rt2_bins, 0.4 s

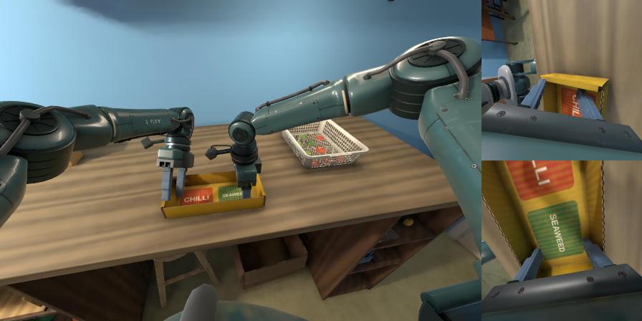R 473 -87 15, 0 1 -100, 100 -3 0, 79. L 471 109 42, -61 19 -77, 72 -27 -64, 60. Base. Head -10 38. Camera 112 -16 415, 78 -14 -61, -18 -98 0

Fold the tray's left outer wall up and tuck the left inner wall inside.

0 128 128 128 128 128 128 72 126 129 118 123 111 132 117 128 128 128 128 128
